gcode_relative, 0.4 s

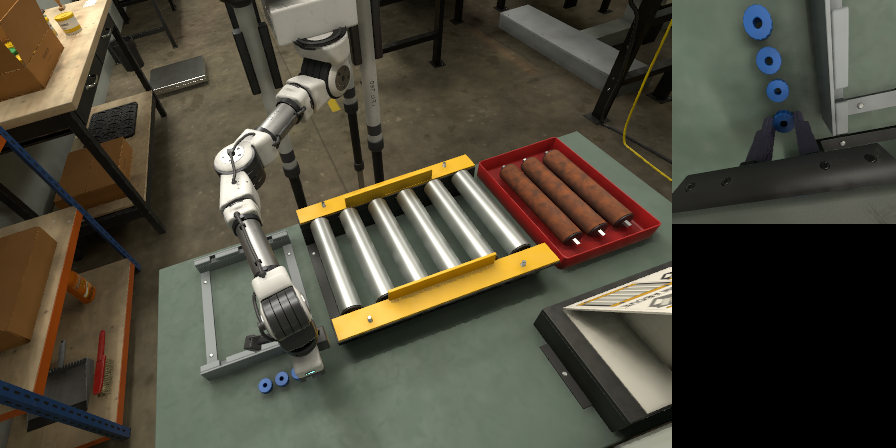R 843 -242 33, 0 1 -100, -100 -1 0, 26. Base. Camera 1137 -170 768, -65 8 -76, 28 95 -15

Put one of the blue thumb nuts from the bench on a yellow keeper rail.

G91 G1 X-1.1 Y5.4 Z81.9 A-0.1 B-0.2 C23.5 S21.6
